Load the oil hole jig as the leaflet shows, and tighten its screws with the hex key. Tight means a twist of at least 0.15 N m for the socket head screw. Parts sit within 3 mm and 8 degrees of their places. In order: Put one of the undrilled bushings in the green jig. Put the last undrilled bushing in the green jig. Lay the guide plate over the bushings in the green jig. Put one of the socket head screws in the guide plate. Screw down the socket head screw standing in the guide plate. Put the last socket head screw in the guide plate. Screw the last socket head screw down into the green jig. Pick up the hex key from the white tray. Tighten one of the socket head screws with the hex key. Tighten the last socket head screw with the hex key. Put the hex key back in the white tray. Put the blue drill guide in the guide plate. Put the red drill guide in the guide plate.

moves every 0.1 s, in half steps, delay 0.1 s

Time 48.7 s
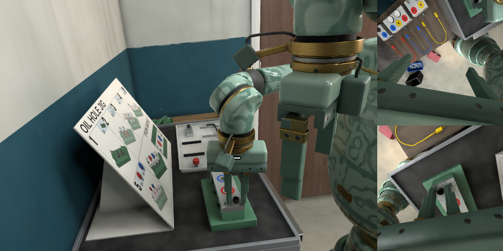C523 R517592359500600500401500510019e537547428 L533550319499600500567501575110e591503276

R501498502500394500500
R501498502500392500500
R500500500500392500500
R502500499500390500500
R503500501502390499500
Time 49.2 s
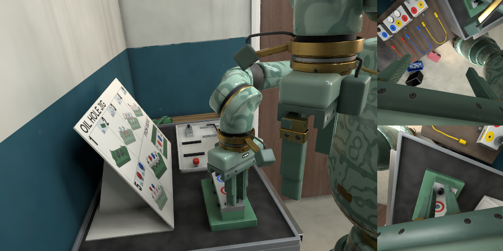C523 R517592359500600500434500425019e537542429 L533550319499600500567501575110e591503276

R501498502502388499500
R500498500500390500500
R500498500500392500500
R501498502500390500500e500492500
R503498501500390500500
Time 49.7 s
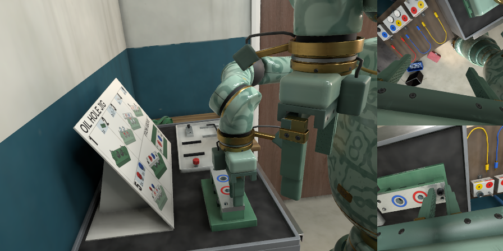C523 R517592359500600500529500404019e537538429 L533550319499600500567501575110e591503276

R503500501502390499500
R500500500502388499500
R500498500500392500500
R500498500500392500500
R501498502500388500500
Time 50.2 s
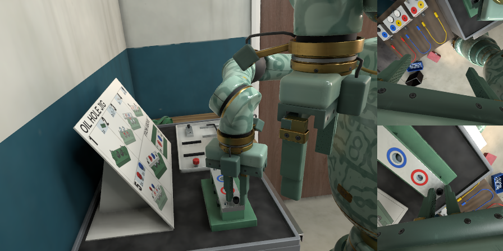C523 R517592359500600500596500473019e538534429 L533550319499600500567501575110e591503276

R500498500500390500500
R500498500502390499500
R503500501502390499500e502496499
R501500502500388500500
R501500502500390500500
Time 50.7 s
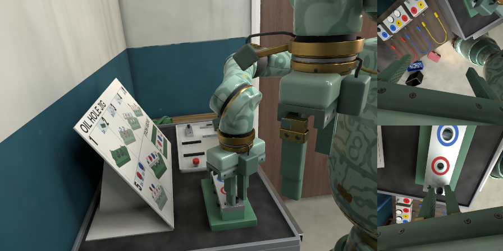C523 R518592359500600500574500568019e539532429 L533550319499600500567501575110e591503276

R500498500502392499500
R502498499502390499500
R500498500502390499500
R501498502500398500500
R501498502500436500500
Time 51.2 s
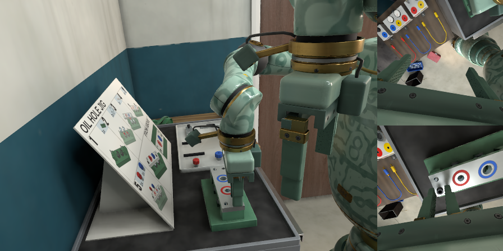C523 R517592359499600500475500597019e539530428 L533550319499600500567501575110e591503276

R501500502500476500500
hold
hold
R500498500500500500489
hold
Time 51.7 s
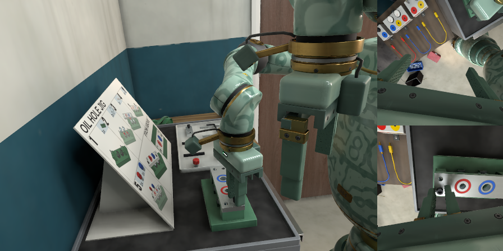C523 R517592359499600500464500593014e539530428 L533550319499600500567501575110e591503276

hold
hold
R501498502500508500500
R501498502500546500500
R501498502500586500500e497512502
R501498502500606500500
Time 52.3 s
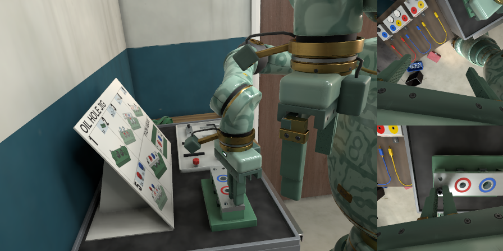C523 R517592359500600500495500600012e539531428 L533550319499600500567501575110e591503276

R501498502498610501500
R501498502498608501500
R501498502500610500500
R501498502500610500500
R501498502498610501500
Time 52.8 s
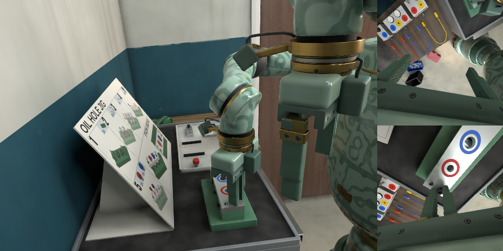C523 R517592359500600500575500566012e539533428 L533550319499600500567501575110e591503276

R501498502498610501500
R502498503500610500500
R502498503500610500500
R504498502500608500500e497516502
R504498502500608500500
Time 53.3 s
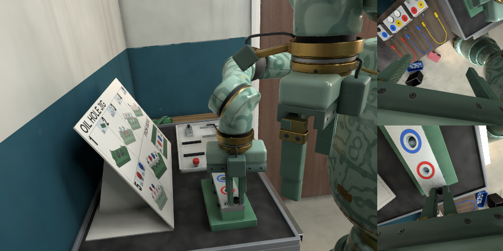C523 R517592359500600500592500462012e538535429 L533550319499600500567501575110e591503276

R504498502500610500500
R504498502500608500500
R504498502500610500500
R504498502500610500500
R504498502500610500500
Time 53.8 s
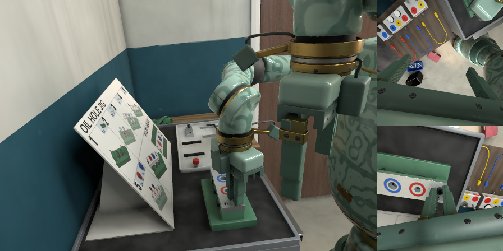C523 R517592359500600500517500401012e537538429 L533550319499600500567501575110e591503276

R504498499500610500500
R504498499500612500500e499522498
R504498499498610501500
R504498499498608501500
R504498499497610499500
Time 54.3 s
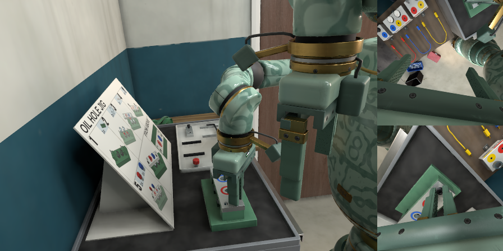C523 R517592359499600500433500425012e537543429 L533550319499600500567501575110e591503276

R504498499497610499500
R504498499498610501500
R504498499500604500500
R502498499500566500500
hold
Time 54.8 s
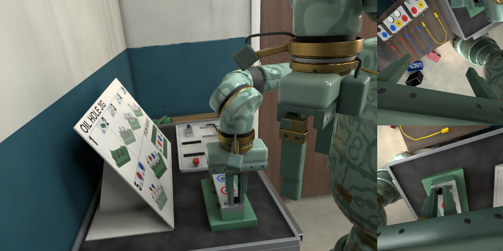C523 R517592359500600501401500514012e537547428 L533550319499600500567501575110e591503276

hold
hold
R502498499498500501510
R502498499498500501507
hold
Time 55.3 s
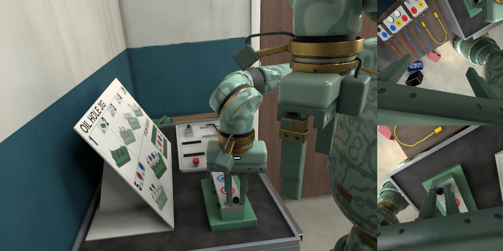C523 R517592359499600500401499516019e537547428 L533550319499600500567501575110e591503276

hold
R501498502500476500500
R501498502502434499500
R503498501502402499500
R502500499499392498500
